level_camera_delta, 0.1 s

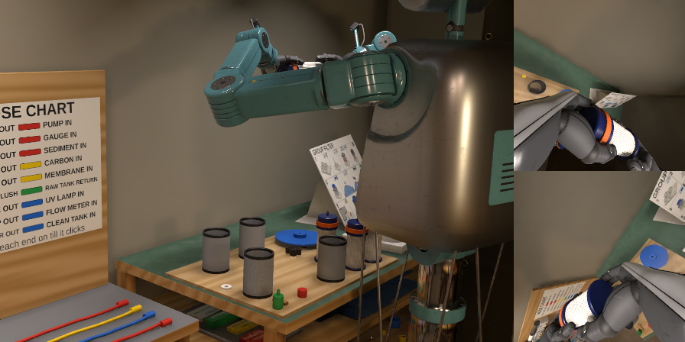R 163 111 1895, -82 0 -57, -32 82 47, 76, tips 15 1 124, 23 92 125, 7 93 125. L 109 110 1858, 82 0 57, 33 -82 -47, 46, tips 15 -16 124, 24 -76 125, 6 -77 125. Base. Camera 658, 1 21 98, 100 -3 0

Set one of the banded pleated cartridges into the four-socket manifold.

R500500500500500500482t500511500i500489500m500489500 L500500500500500500485t501482497i499510498m500509498 B500500500
